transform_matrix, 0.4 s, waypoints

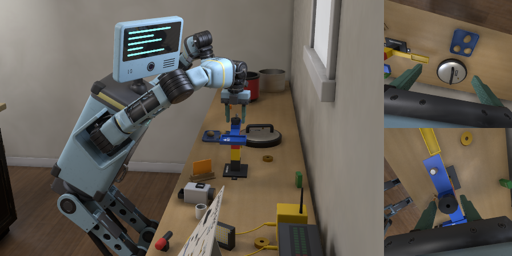R 534 -2 232, 0 0 -100, 99 -15 0, 53. L 403 318 309, 21 -1 -98, -1 100 -1, 110. Base. Camera 650 -1683 792, -16 93 -33, 99 16 -3
right matrix: 0.150 0.989 0.003 0.534 0.989 -0.150 -0.001 -0.002 -0.001 0.003 -1.000 0.232; gripper: 0.053
left matrix: -0.977 -0.006 0.212 0.403 -0.008 1.000 -0.009 0.318 -0.211 -0.011 -0.977 0.309; gripper: 0.110
base: 0.000 0.000 0.000

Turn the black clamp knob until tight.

right matrix: -0.169 0.986 0.003 0.534 0.986 0.169 0.000 -0.002 0.000 0.003 -1.000 0.233
left matrix: -0.977 -0.006 0.211 0.403 -0.008 1.000 -0.009 0.318 -0.211 -0.011 -0.977 0.309
